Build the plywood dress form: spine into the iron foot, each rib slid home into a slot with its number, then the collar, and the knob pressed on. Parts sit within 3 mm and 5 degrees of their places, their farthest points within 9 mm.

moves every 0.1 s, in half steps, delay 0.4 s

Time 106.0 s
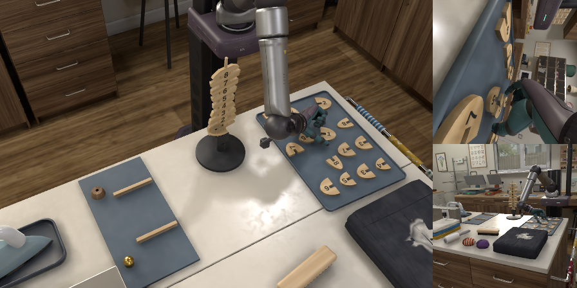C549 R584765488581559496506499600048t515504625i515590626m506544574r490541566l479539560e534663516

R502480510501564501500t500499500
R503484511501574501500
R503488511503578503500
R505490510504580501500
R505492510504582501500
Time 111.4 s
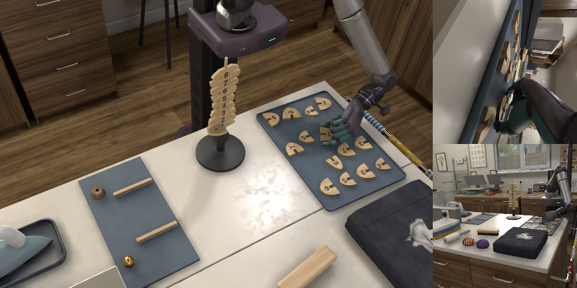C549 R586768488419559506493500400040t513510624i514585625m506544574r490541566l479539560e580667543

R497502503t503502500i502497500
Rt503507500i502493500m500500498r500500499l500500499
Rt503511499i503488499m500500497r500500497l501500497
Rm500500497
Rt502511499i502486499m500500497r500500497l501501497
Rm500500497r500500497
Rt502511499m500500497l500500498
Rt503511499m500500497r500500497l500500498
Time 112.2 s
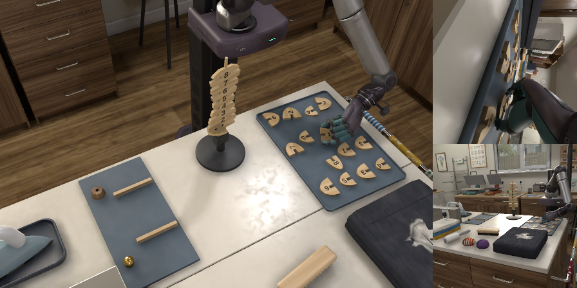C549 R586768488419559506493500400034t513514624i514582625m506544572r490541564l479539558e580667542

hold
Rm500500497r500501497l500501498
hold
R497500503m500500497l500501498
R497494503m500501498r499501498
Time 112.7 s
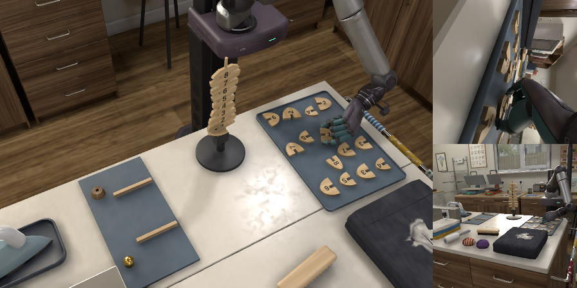C549 R586768488419559506493500400034t513514624i514581625m506544567r490540560l479540554e580667543

R496482502
R492468503
R482452502500496500500
R458444502503488503500t500512499r500501500l500501500e470442521
R431440502504478504500
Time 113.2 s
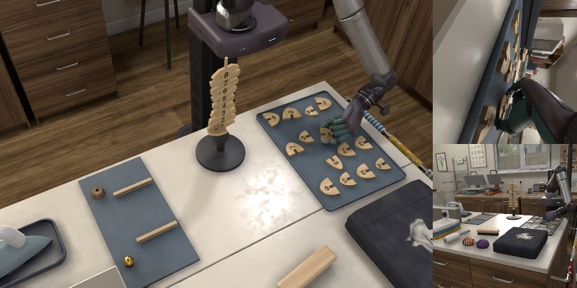C549 R586768488419559506493500400034t514514624i514581625m506545563r490542556l478541551e580667543

R400436501505464507500
R373434501505452507500
R356434502503440505500
R344436503503436505500
R339442506503436503500
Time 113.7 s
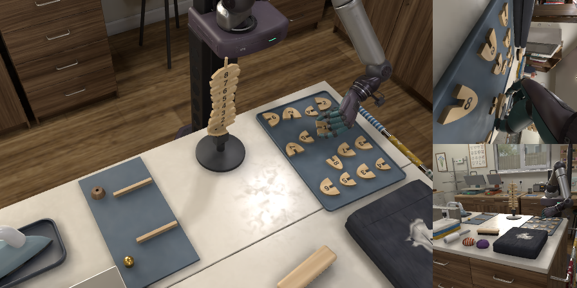C549 R580759488418558501499501400034t514513624i515580625m506545563r490543556l478542551e575659545

R335448508501442501500
R335456508499454501500
R340464504499464501500
R361472496499476501500
R385480488499486501500
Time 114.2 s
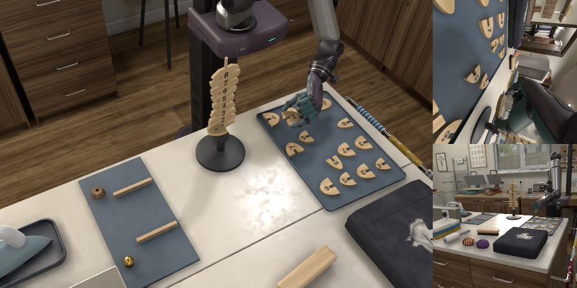C549 R556747486421555474533503406034t514513624i515580625m506545563r490543556l478542551e556638555

R416488483
R442492483
R465496488
hold
Rt499513499
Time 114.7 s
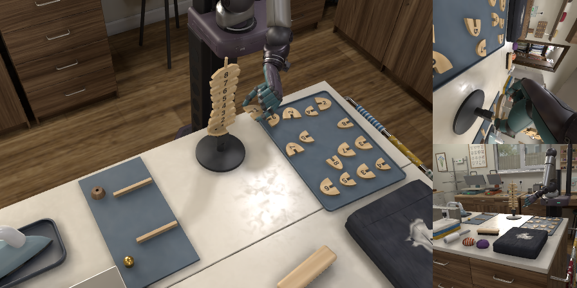C549 R528740485429554455555503416034t514513624i515580625m506545563r490543556l478542551e538628563

hold
hold
R491500495499502499500
R484500491
R478502486499504499500
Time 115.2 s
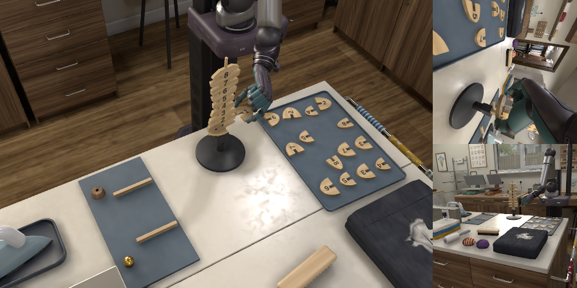C549 R520740483429554454555503417034t513513624i515580625m506545563r490543556l478542551e535627563

R475502486499504499500
R478500486500504497500
R479496487501502496500t502512499
R482494490504500493500
R487492494504500493500
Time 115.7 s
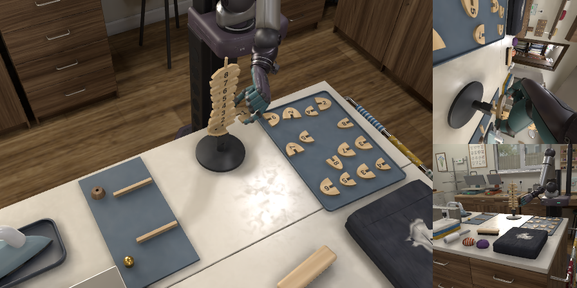C549 R518740481429554455554502416034t513513624i515580625m506545563r490543556l478542551e535628562

hold
R491498498503500497500
hold
hold
hold
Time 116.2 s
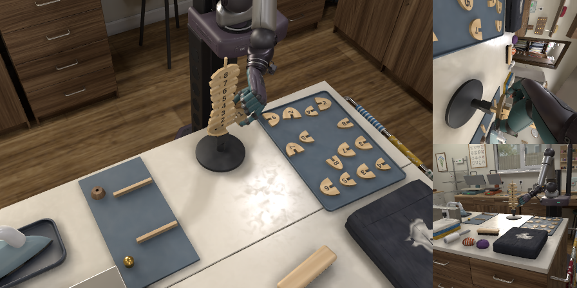C549 R516739479430556456554501416034t514513624i515580625m506545563r490543556l478542551e533627561

hold
hold
R496498499t500510499i501491499
Rt500503500i500497500
Rt500499500i500501500
Rt500497500i500503500
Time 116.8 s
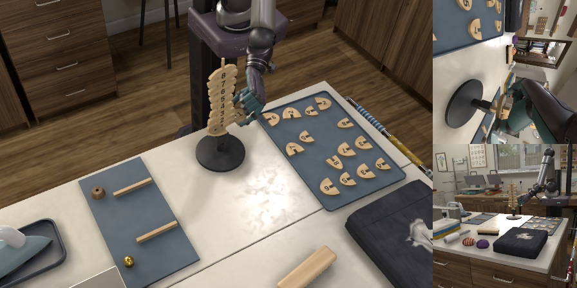C549 R515739479431558457554502416034t514513624i515580625m506545563r490543556l478542551e532627562

Rt500495500i500505500
R499500501t500492500i500508500m500499505r500499502l501498502
Rt501495500i500505500m500498507r500498506l500499503
Rm500499507r500498506l501498505
Rm500500506r500500502l500499503
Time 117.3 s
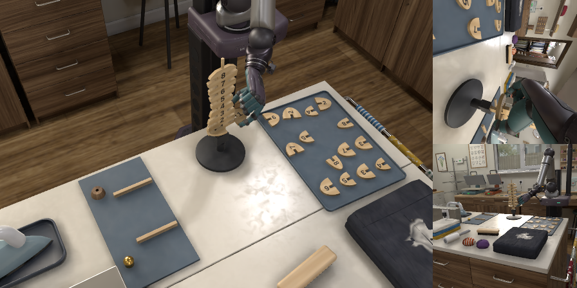C549 R515739478431558457554502416038t514511624i515583625m506545563r490543556l478542551e532627562

Rr500500502
Rt500494500i500506500m500500503r500500502l500500502
R506498508t500483498i501515499
R515498516i500515499r500500502
R534496528t500490499r500500502l501500502
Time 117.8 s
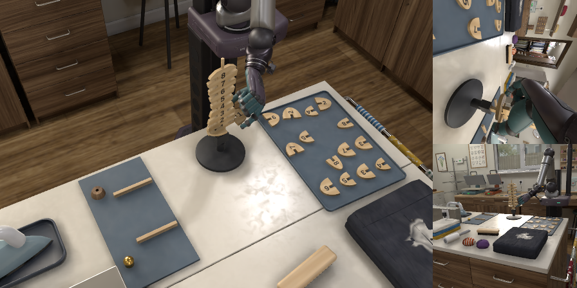C549 R515739478431558457554502416046t515505624i515589625m506543572r490541562l478540556e532627562

R546494539501498499500i500503499
R547492537506492500500
R538490529510482501500
R524490516516468501500
R512488505517454502500
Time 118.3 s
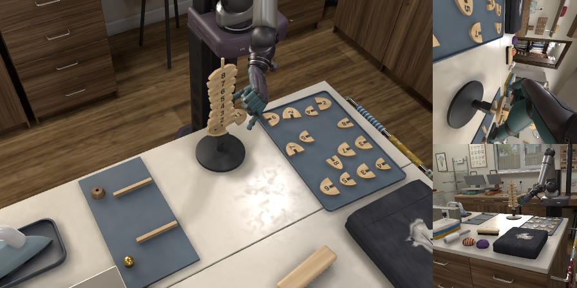C549 R518739481431558457554502416071t515487623i515604624m506543574r490541565l479539559e533627563

R497488500516448506500
R489488498512444508500e441490527
R480490498509446508500e440494519
R476492497505446510500e441496509
R473494497499446510500e446498503
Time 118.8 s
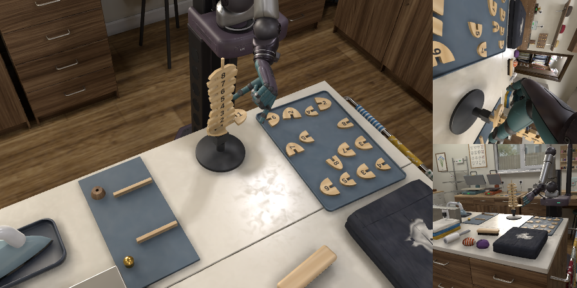C549 R525737485437560452565507424071t515488623i515603624m506543574r490541566l479539559e529624571

R472494499493444510500e450502496
R465496501486438509500
R459498504481430507500
R454502507475426504500
R452504508469426502500
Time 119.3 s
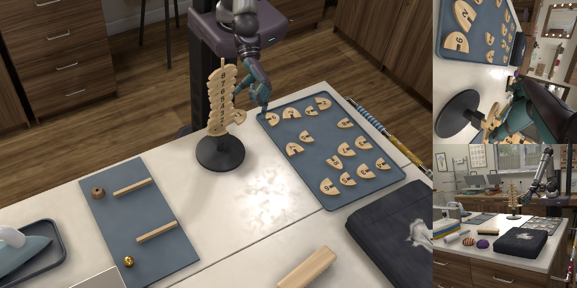C549 R522735483455559433588515455071t515488623i515603624m506543574r490541566l479539559e519623574

R448508510464428498500
R447510511461430492500
R444512512458432487500
R444514512458432481500
R444518509458434478500
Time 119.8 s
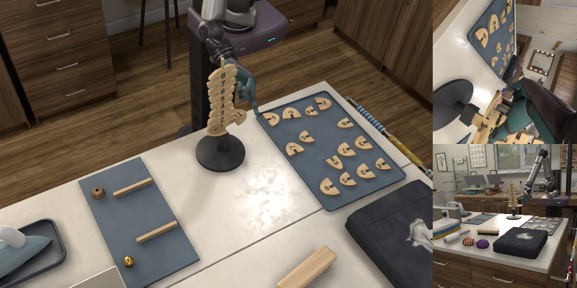C549 R516734482484548414598515490071t515488623i515603624m506543574r490541566l479539559e508625568

R449522506462438477500e381600426
R457522499468446479500
R470520495474454482500
R485514487481468488500
R498510485488478492500
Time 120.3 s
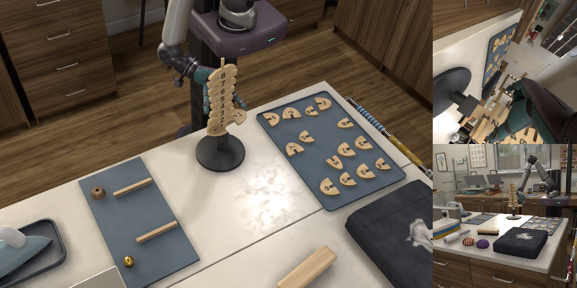C549 R507736483533520407593510535071t515488623i515603624m506543574r490541566l479539559e488637550

hold
hold
hold
hold
hold
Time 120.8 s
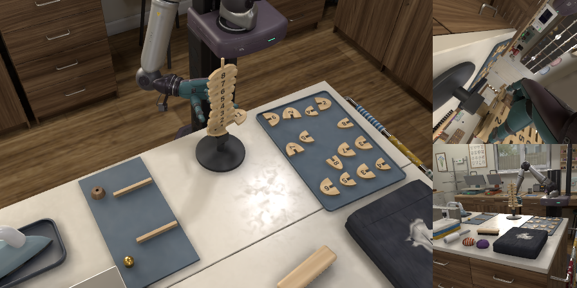C549 R503738481556502417582508556071t515488623i515603624m506543574r490541566l479539559e474652541

hold
R501500501
R503500503
hold
hold
R501498501
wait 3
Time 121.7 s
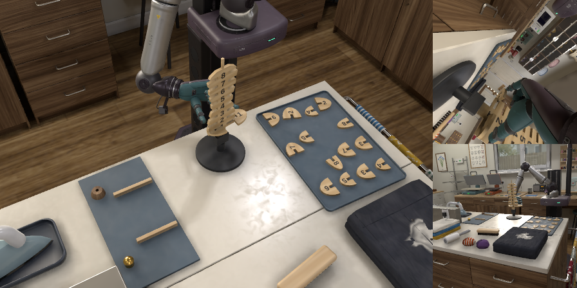C549 R504739481557502418582508557071t515488623i515603624m506543574r490541566l479539559e473653540

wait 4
Ri500503499
Rt500495498i501509496m500503509r500500503l500499501
Rt500487494i503515493m498521531r499504523l501499511
Rt499481488i505520488m497558539r497535546l498513536
Rt498482487i505520486m498579522r496576538l493552542
Rt498489490m500559502r498577514l487582513
Ri501507492m501528493r501548494l493566490
Ri500503496m501511495l499530482
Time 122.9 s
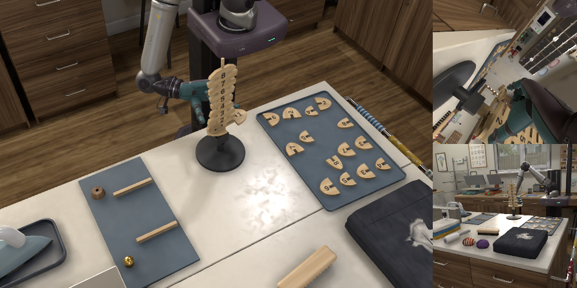C549 R504739481557502418582508557082t515482621i516610622m506548588r490540573l479538563e473653540

Ri500501498r501510495l502508491
R503500500t502501500i500497502m500502500r500505498l501504495
R505498494t502504502i500495503m500498501r500503499
R512498487501500499500t501501501i500498501m500499500
R517498475501500496500t500506504i500497502m500498501
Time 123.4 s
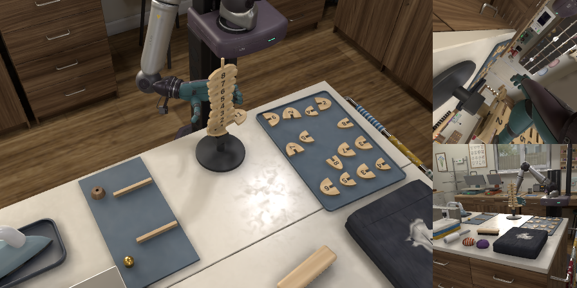C549 R504739481557502418582508557096t513464607i521630608m504627610r487623608l469620590e473653540

R524498468t500499500i500502500m500500501
R526498462501500496500
R525498463501500496500m500501500
R522498469i500500499
R517498478t500504504i500495504m500496504r500495504l501498502
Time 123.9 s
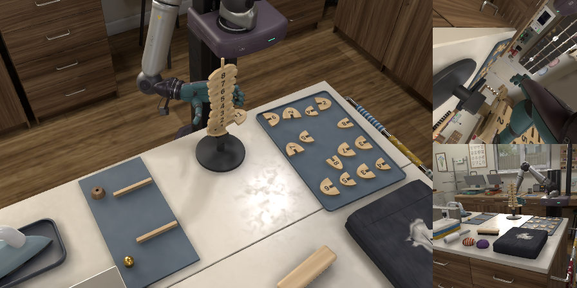C549 R505739479557502418582507557096t515467609i521626610m504628609r488629606l470622588e474654539

R509498490t500506504i500494504m500498501
R504498498499500501500t500501501i500497503m500497502r500498502l500499501
R500498500502502504500t500503502i500496502m500498501r500494505l500497503
Rt500504502
R499498499t500504502i500495502m500498501r500495504l500498502
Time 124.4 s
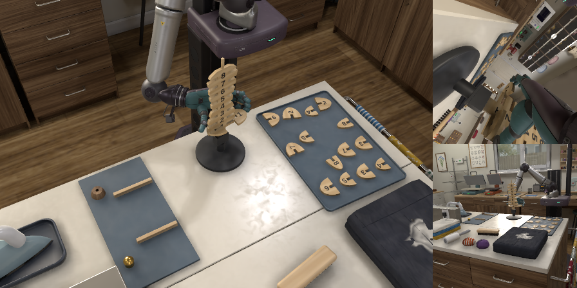C549 R509738472558501418582505557096t515466609i521627610m504627611r488627607l471621588e475656535

R499498499501500501500
Ri500496503
R500498500
Ri500495503
hold
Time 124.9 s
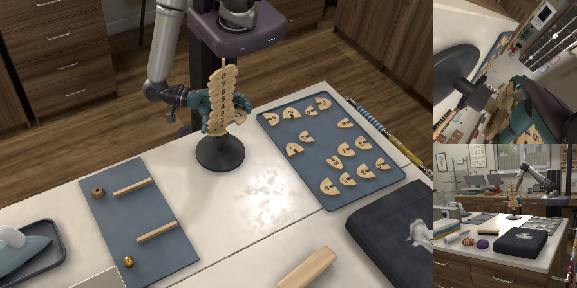C549 R509738471557502418582506557096t515470612i521624612m504624614r488619614l472615594e476655536

hold
hold
hold
hold
hold
Rt499502501
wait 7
Ri501495503
hold
Rt499502501
Ri499494503
hold
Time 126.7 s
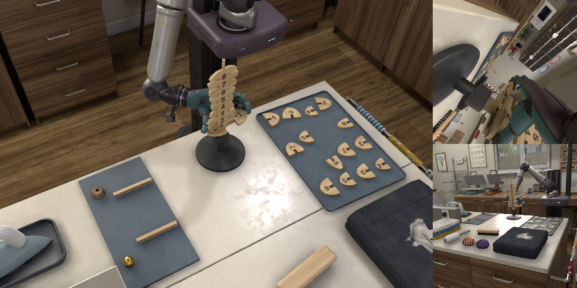C549 R509738471557503418582505557096t515470612i521624613m504623614r488619615l472615594e476655536

hold
Rt500502502i500495503
hold
hold
hold
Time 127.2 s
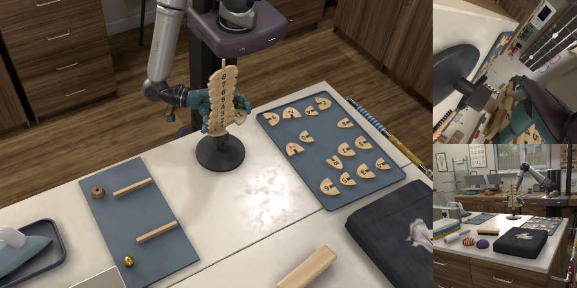C549 R509738471557503418582505557096t515470612i521623613m504623614r488619615l472615594e476655536

Rt499501500
Ri500494503
Rt499500499
Rt501499499
Rt501501500
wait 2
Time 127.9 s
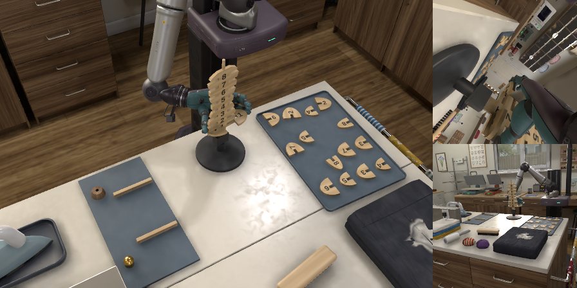C549 R509738471557503418582505557096t514471613i521623613m504623614r488619615l472615594e476655536

Rt500502502
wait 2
Rt500502501
Rt500502501i500494503m500499500
Rt500502501i500493504
Rt500503501i500492504m500499501
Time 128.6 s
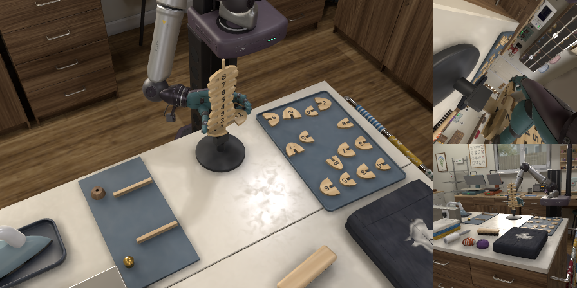C549 R509738471557503418582505557096t515470612i521623613m504623614r488619615l472615594e476655536

Rt500505503i500489506m500497503r500498502l500498502
Rt499506503i500488506m500496502r500497502
R499500501t499506503i500487507m500497502
R494500500t499509504i500487506m500497501r500498501l500498501
Rt500511505i500487506m500497502l500498501
R494498500t500512505i500487506m500497502r500498501l500499501
Rt500512505i500486506m500497501l500499501
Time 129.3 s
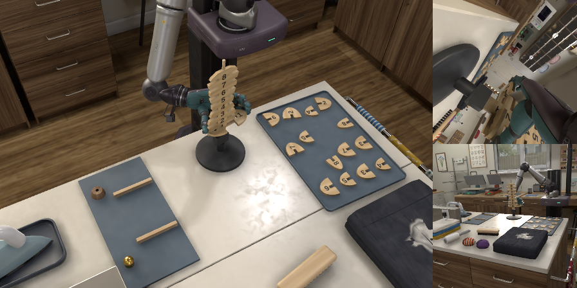C549 R509738471557503418582505557096t515473614i521622614m504619616r488617616l471614596e476655536

Rt500513505i500486506m500497501r500498501l500498502
Rt500514505i500486506m500497501r500498501
Rt500515505i500486506m500497502r500498501l500498501
R500500503t500498500i500501500m500504500r500504497l500504497
R497500503t500496499i500503499
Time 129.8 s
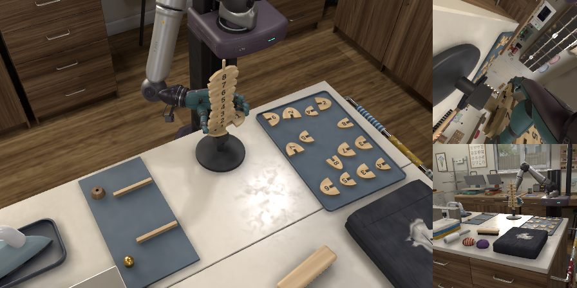C549 R508738471557503418582505557096t515478617i521617617m504615618r488614617l472611597e476655536

R496500502499498501500t500500501i499500500m500503499r500498502l500498501
Rt500511504i500494503m500498501
R496498502t500523506i500488504m500494501
R499498501500500500500t501528506i500484505m500492502
Rt500527505i500483505
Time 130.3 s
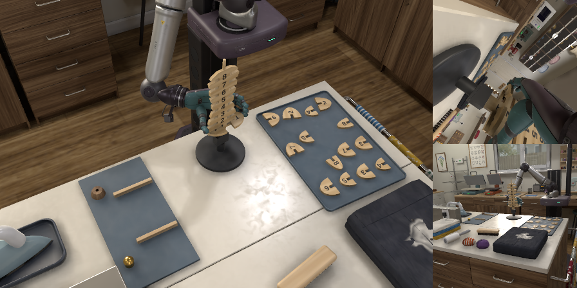C549 R508738471557503418582505557096t515478618i521616618m504616619r488616616l471613596e476655536

Rt501525504i499482505m500496501
Rt502522504i499484505m500498501r499499500l500499501
Rt503518504i498486505
Rt503514503i498491503m500501500
Rt502491497i499503500m500507500r500503498l500503498
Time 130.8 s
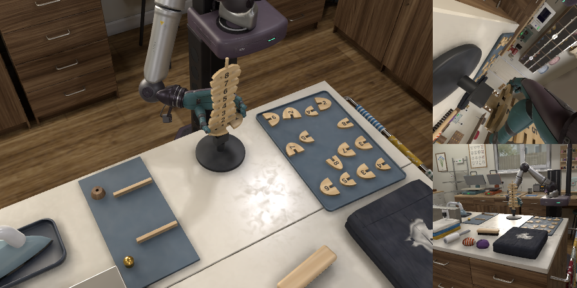C549 R507738471558503418582506558096t514488621i522613619m504609621r488611620l472608599e475655536

Rt502490496i499504499
R500498503500498500500t502490496
R490500502500496500500t501497499
R483500501499494501500t500505503i500493504m500494503r500496503l500495503
Rt499505503
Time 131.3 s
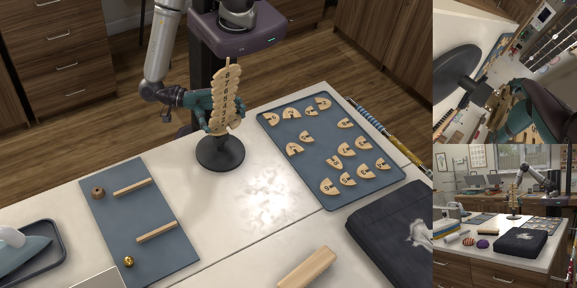C549 R507738471557503418582506558096t514487621i521611621m504609622r487611619l471608600e475655536

R492498500500496500500t499506503i500495502m500494502r500495503l500496503
Rt500505503m500499500r500495501l501497502
Rt500507501i501491503m500499500r500493501l501496503
Rt500507501
Rt500504502i501495503m500499501r500502500l500501499
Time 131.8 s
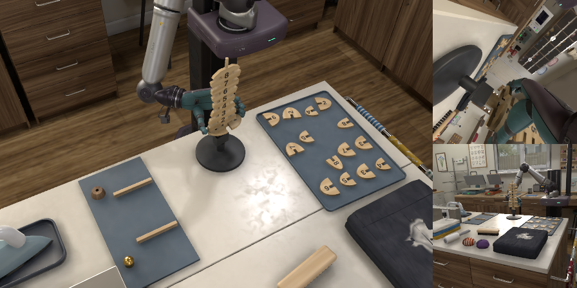C549 R506738471560503420580506560096t515482620i521612621m504609624r487610620l471606601e475656535

R497498497499500501500i500496502l500502499
R496498499t500503502
Rt500501500i500497501m500498500r500499500
Rt500507502i500493502r500495500l500496502
Rt500518504i500488504m500495501
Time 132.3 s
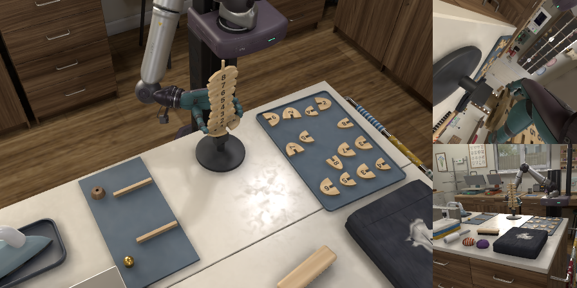C549 R505738471561503421579506561096t515486622i521608623m504607625r487604622l472602603e475657535

Rt500503501i500495502m500499500r500501500l499500500
Rt500502502i500493503l500501499
Ri500491503r500502500
Rt499503501i500490504l501500500
Rt499504501i500490504l500499501
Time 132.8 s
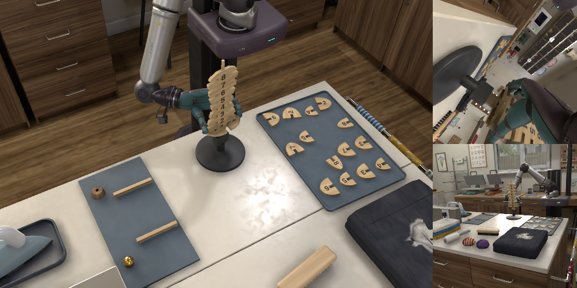C549 R505738471560503420579506561096t515488623i521609623m504604626r487602621l472601604e475657535

Rt499505501i500490503l500499501
Ri500489504l500501500
Rt499506502
Ri501489504
R499500501499498501500t499507502i501488504
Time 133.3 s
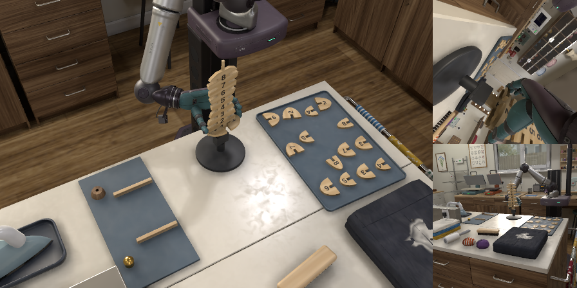C549 R505738472561503421579506561096t516487623i521608623m504604625r487605622l472602603e475657535

R500498503500492503500t499504501i501492503m500499500r500498500l499500500
R500498503t499509502i500494502m500498500r500495500l500497501
Rt500521504i499489503m500495500l500498501
Rt500534505i499483504m500492501
Rt499504501i500496501m500501500r500503500l499504498
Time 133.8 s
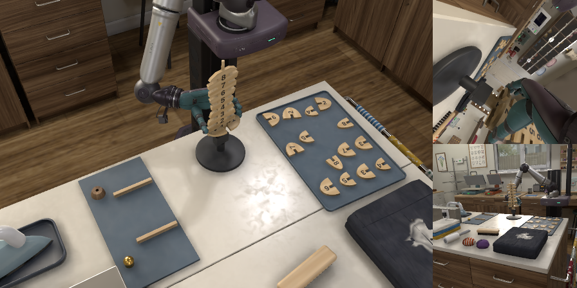C549 R505738472561503421579506561096t515487623i521607624m504604625r487605622l472602604e475657535

R501500501500498500500r500503500
R500500500t500503501i500499500m500501499r500499500l500501499
R499500499500498500500i500497501m499500500r500499500l500501499
Rt500506502i500497500r500499500
R499498499499498501500t500507502i500496500m500501500
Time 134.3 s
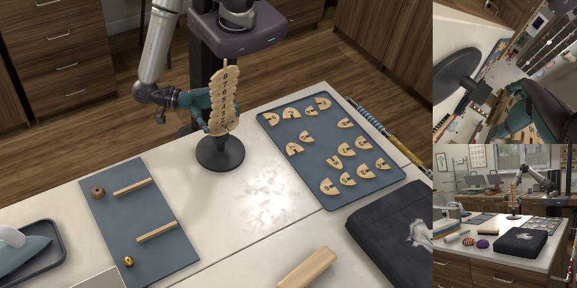C549 R504738472563504423577507564094t515491624i521603625m504597626r487600621l473598606e475657535

R496498499i500496500
Rt500504501i500499500r500496500l499501500
Rt500513503i500494502m500497500
Rt500525504i500487503m500493500
Rt501537503i500480504m500490501
